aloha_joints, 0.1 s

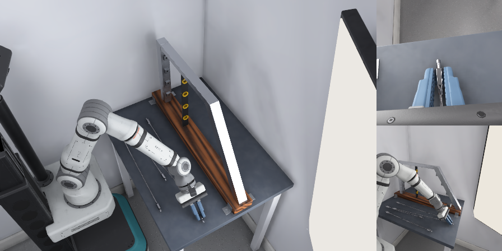R joints 34 20 119 -68 32 114, 439 -389 20, 6 -64 -77, -100 -1 -7, 12. Torso joints 272. Base. Camera 111 -910 1322, 30 56 -77, 88 -48 -1
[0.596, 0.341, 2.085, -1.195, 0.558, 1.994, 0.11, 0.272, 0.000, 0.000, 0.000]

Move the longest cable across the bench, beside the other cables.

[0.596, 0.340, 2.085, -1.193, 0.559, 1.992, 0.22, 0.272, 0.000, 0.000, 0.000]
